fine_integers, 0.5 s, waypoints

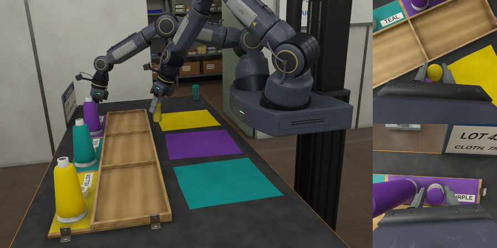R 727 -317 61, 33 3 -94, 13 -99 1, 49. L 466 -165 104, 37 -21 -90, -50 -86 0, 35. Base. Camera 559 1155 470, -15 -94 -32, -98 18 -5
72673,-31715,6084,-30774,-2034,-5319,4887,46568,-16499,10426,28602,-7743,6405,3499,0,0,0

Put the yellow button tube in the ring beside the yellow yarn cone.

72047,-31805,7884,-30724,-2089,-5368,5688,46559,-16557,10445,28682,-7714,6294,2981,-4,14,3
